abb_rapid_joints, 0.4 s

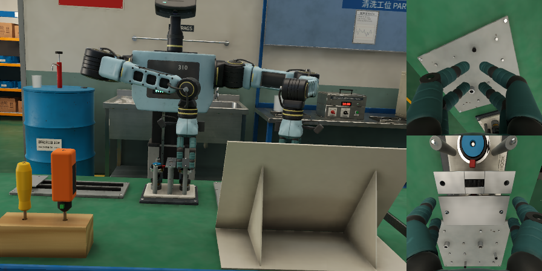R joints 95 4 -102 85 96 -79 -100, 427 64 110, 0 0 -100, -100 0 0, 111, tips 18 -63 131, 19 64 131, -19 64 131, -19 -63 131. L joints 78 73 -80 101 -94 90 4, 462 376 125, 0 0 -100, 92 -40 0, 13, tips 18 15 132, 19 -15 131, -19 -15 131, -19 15 131. Torso joints 740. Base. Camera 1563 62 415, -98 4 -19, 4 100 5
T_ROB_R: MoveAbsJ [95.1,4.3,-101.8,85.4,95.9,-78.8,-99.9], vmax, fine, tool0;
T_ROB_R: g_MoveTo 110.8;
T_ROB_R: Set_thumb [18.5,-63.5,131.1];
T_ROB_R: Set_index [18.6,63.5,131.2];
T_ROB_R: Set_middle [-18.6,63.6,131.1];
T_ROB_R: Set_ring [-18.6,-63.2,131.4];
T_ROB_L: MoveAbsJ [78.2,72.8,-79.7,100.7,-93.8,89.6,4.1], vmax, fine, tool0;
T_ROB_L: g_MoveTo 13.3;
T_ROB_L: Set_thumb [18.4,14.9,131.6];
T_ROB_L: Set_index [18.6,-14.5,131.3];
T_ROB_L: Set_middle [-18.6,-14.6,131.0];
T_ROB_L: Set_ring [-18.6,14.8,131.4];
Set_torso [739.6];
Set_base [0.0,0.0,0.0];

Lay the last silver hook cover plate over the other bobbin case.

T_ROB_R: MoveAbsJ [99.7,16.6,-101.3,97.7,97.9,-80.1,-78.6], vmax, fine, tool0;
T_ROB_R: g_MoveTo 111.7;
T_ROB_R: Set_thumb [18.5,-64.4,131.2];
T_ROB_R: Set_index [18.6,64.6,131.2];
T_ROB_R: Set_middle [-18.6,64.6,131.1];
T_ROB_R: Set_ring [-18.6,-64.3,131.4];
T_ROB_L: MoveAbsJ [78.0,72.7,-79.8,100.8,-93.9,89.4,4.2], vmax, fine, tool0;
T_ROB_L: g_MoveTo 12.8;
T_ROB_L: Set_index [18.6,-14.1,130.5];
T_ROB_L: Set_middle [-18.6,-14.8,131.2];
T_ROB_L: Set_ring [-18.6,14.7,131.5];
Set_torso [741.5];
Set_base [-0.1,-0.1,0.0];
